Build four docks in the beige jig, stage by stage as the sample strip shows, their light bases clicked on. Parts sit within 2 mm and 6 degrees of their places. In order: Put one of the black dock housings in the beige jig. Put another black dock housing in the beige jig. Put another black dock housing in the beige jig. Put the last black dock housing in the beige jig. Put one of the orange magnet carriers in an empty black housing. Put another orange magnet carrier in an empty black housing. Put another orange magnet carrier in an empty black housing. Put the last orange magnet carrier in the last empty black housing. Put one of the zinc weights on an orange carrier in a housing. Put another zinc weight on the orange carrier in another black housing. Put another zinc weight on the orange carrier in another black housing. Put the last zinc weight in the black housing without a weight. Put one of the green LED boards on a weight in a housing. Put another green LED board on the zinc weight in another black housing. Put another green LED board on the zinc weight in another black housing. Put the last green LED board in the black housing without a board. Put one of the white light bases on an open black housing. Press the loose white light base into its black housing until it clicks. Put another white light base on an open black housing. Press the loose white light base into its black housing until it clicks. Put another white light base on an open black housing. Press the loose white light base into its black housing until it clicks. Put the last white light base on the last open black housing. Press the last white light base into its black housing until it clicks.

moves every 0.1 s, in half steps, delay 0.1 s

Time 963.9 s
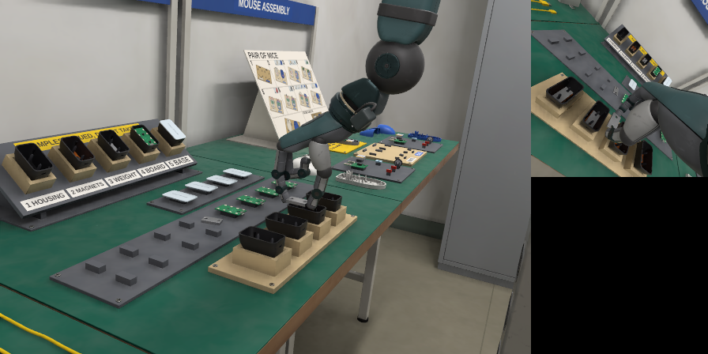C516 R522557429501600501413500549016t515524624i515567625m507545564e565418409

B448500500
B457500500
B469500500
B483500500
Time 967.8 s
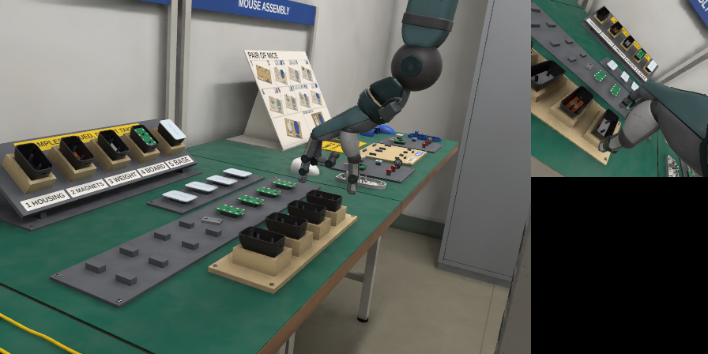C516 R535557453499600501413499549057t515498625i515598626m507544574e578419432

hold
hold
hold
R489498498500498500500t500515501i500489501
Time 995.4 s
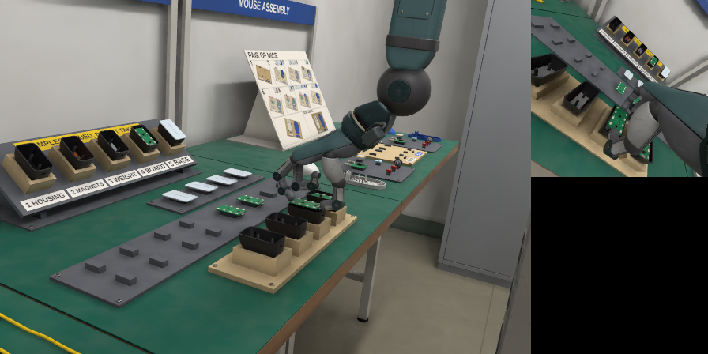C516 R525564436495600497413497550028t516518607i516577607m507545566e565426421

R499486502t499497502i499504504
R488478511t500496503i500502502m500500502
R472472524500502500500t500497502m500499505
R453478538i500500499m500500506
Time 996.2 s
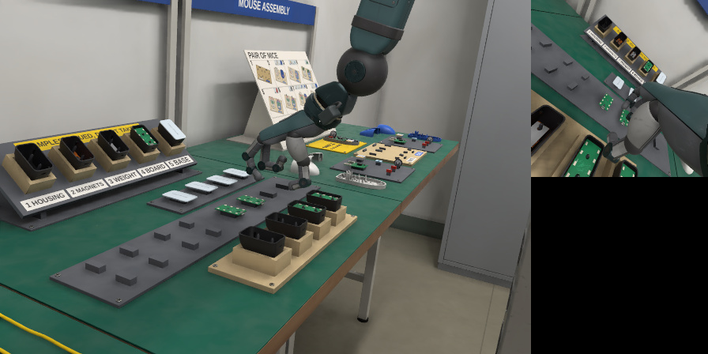C516 R510560449496600499414497551033t515513609i516580610m507543573e567425423

R449532545506498499500
R463528533504498501500
R477522521
R488514511502498501500
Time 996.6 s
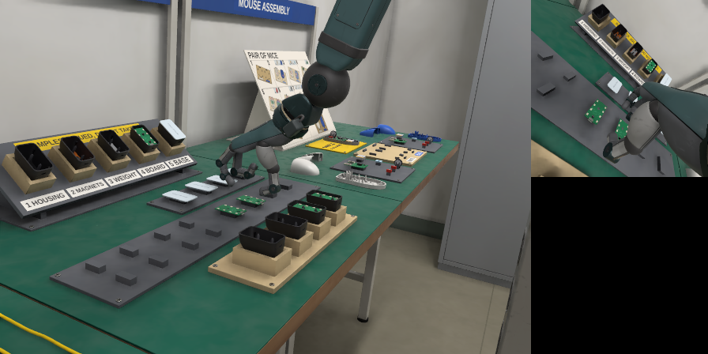C516 R500567458496600502413496549034t515513609i516580610m507544574e562435427

hold
hold
R501500498500500500500
hold
B496500500
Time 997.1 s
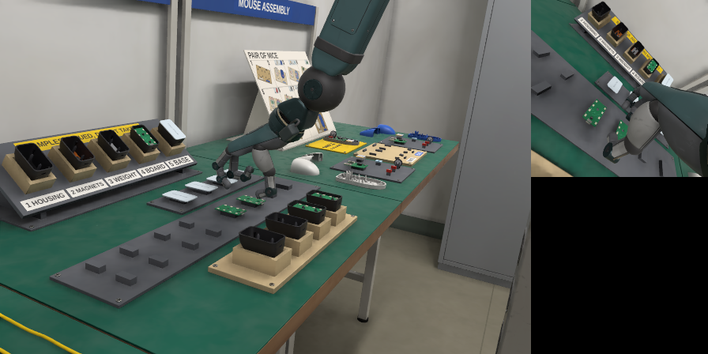C516 R499568458496600502413496549034t515513609i516580610m507544574e561438427

B486500500
B477500500
B478500500
B489500500
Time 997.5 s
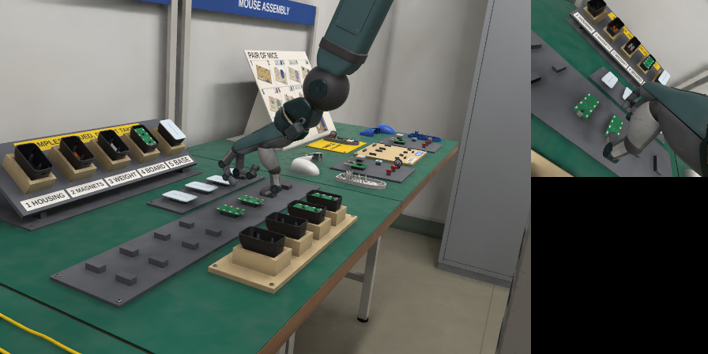C516 R502568464496600502413496549034t515513609i516580610m507544574e564438432

hold
hold
hold
hold
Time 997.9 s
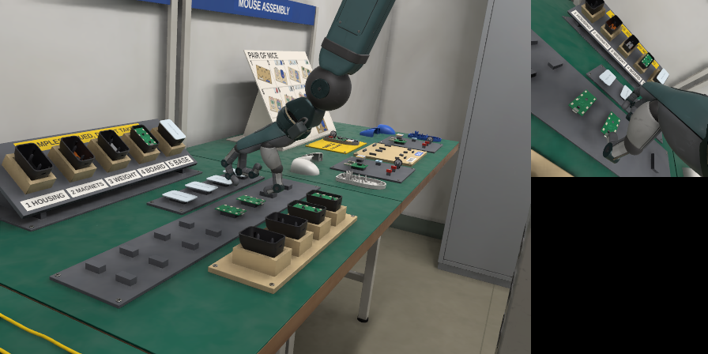C516 R502568465496600502413496549034t515513609i516580610m507544574e565438434

hold
hold
hold
hold
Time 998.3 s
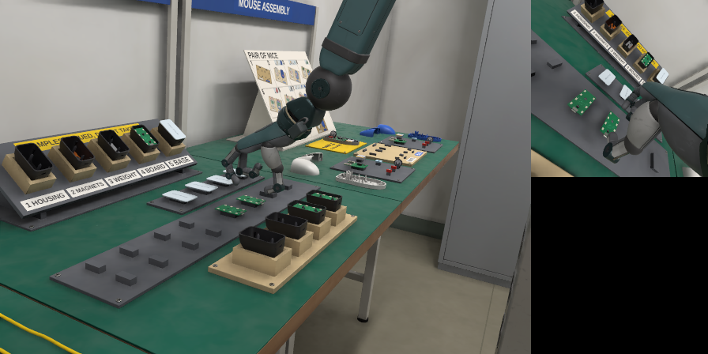C516 R503568465496600502413496549034t515513609i516580610m507544574e565438434

R500508500
R498518499
R498524499
R500524500
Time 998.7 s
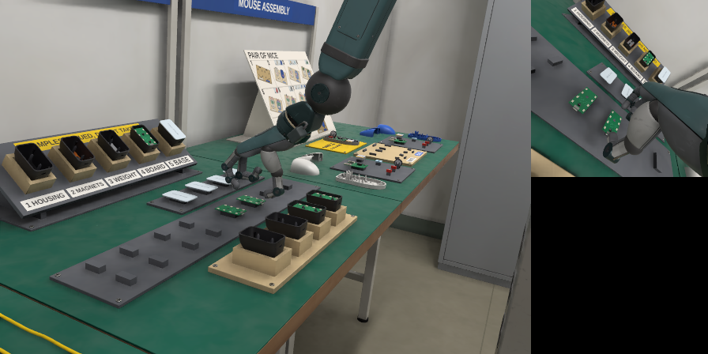C516 R502571465496600502413496549034t515513609i516580610m507544574e564439435

R500520500
R500512500
hold
R500502500
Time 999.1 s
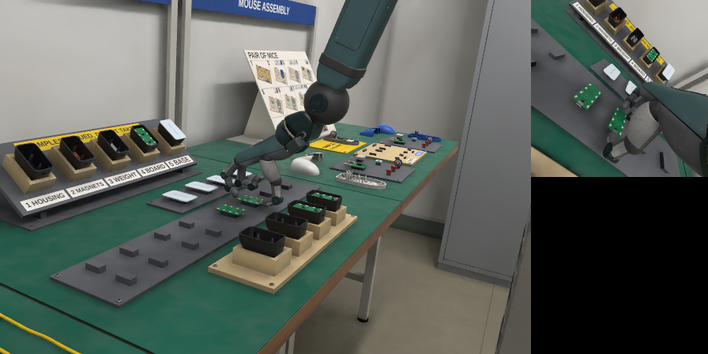C516 R502574465496600502413496549034t515513609i516580610m507544574e563443435

R500500500
hold
Rt501505497i501495498
hold
Rt501505498i501495498
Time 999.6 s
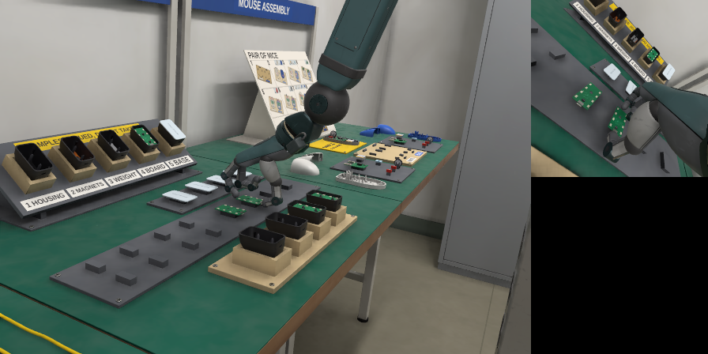C516 R502574465496600502413496549030t516516608i516578609m507544574e563443435

Rt501505499i500496499
Rt500502499i500497499
Rt500504499i500496499m500500497
hold
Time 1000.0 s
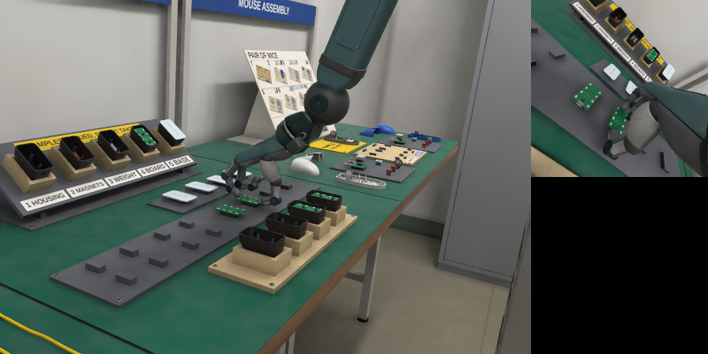C516 R502574465496600502413496549028t516517607i516577608m507544574e563443435

Rm500500497
R500498500t500503499m500500497
hold
R500496500m500500497
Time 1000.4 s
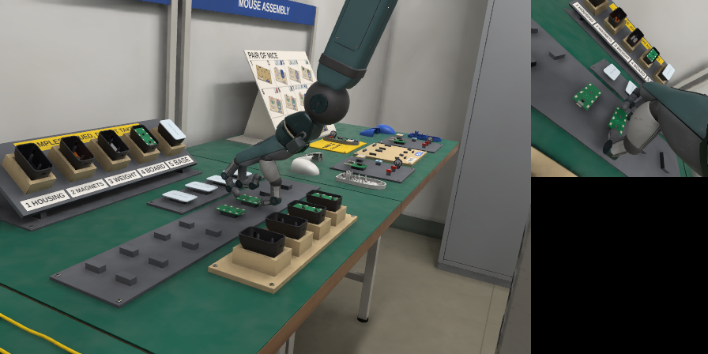C516 R502574465496600502413496549028t516517607i516577608m507544570e563443435

R500494500
R500492500m500500497
R501488498
R505478496
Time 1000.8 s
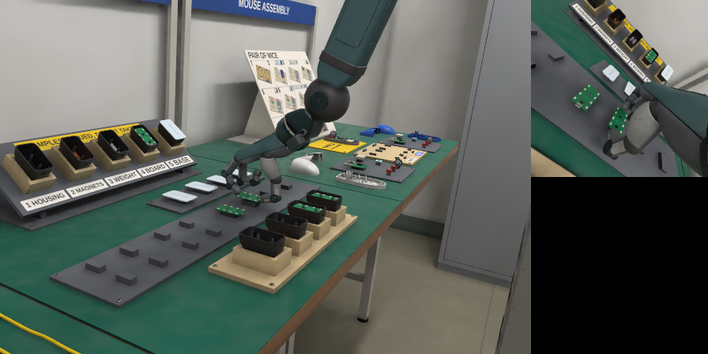C516 R502573465496600502413496549028t516518607i516577608m507544567e563442435

R515464488
R529456478
R546454463498500499500
R562462450
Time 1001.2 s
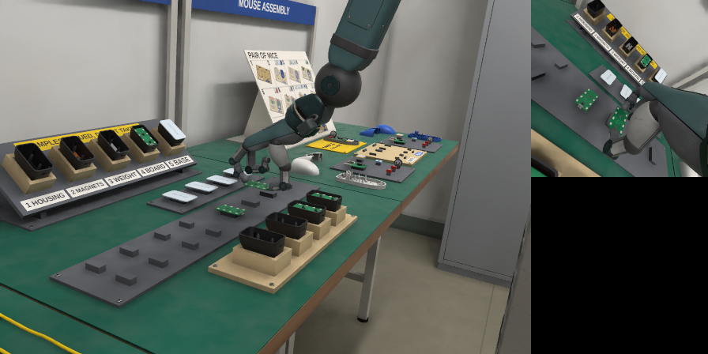C516 R507565462496600502413495549028t516518607i516577608m507544566e566435433

R571474444498500499500
R574484443496500499500
R566494448
R553502456
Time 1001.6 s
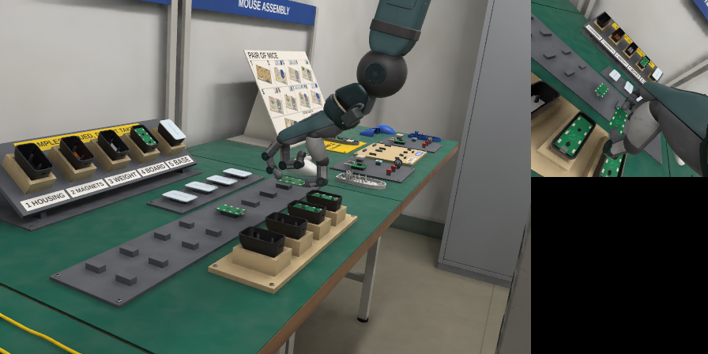C516 R522560450496600500413496549028t517518607i516577608m507544566e571424429

R537506469498500499500
R522506481498500499500
R511502491498500499500
hold
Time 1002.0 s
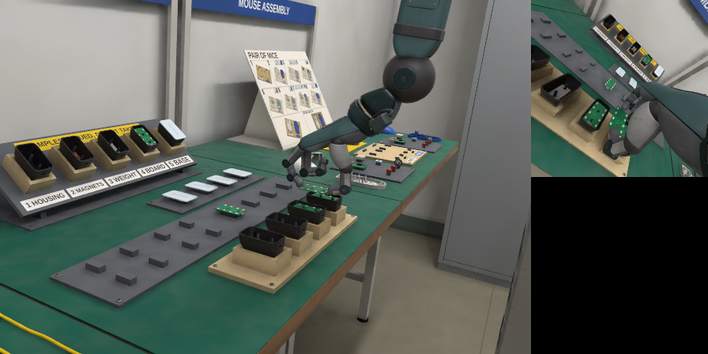C516 R529561444496600499413497549028t517518607i516577608m507544566e572422427

hold
hold
B501500500
B509500500
Rt499503499 B524500500
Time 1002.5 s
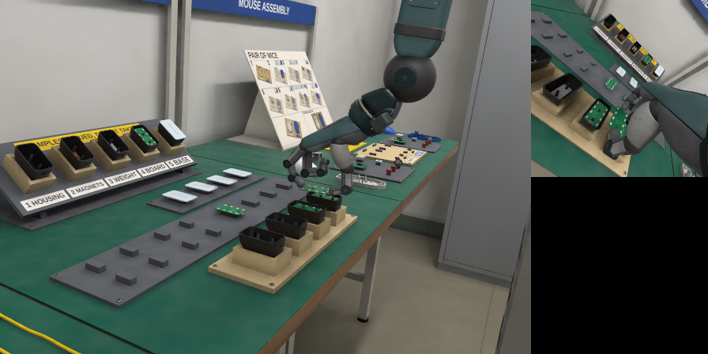C516 R529561444496600498413498549028t517518607i516577608m507544566e572422427

B540500500
R496502495 B549500500
B550500501
B543500501
